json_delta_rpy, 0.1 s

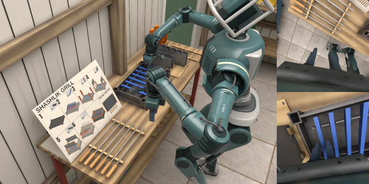R 448 -148 60, 0 0 -100, 25 97 0, 19. L 312 362 222, 0 0 -100, 2 -100 0, 37. Base. Camera 161 1125 1041, 20 -72 -67, -96 -28 0

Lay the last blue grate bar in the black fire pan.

{"right": {"grip": 0.43}}
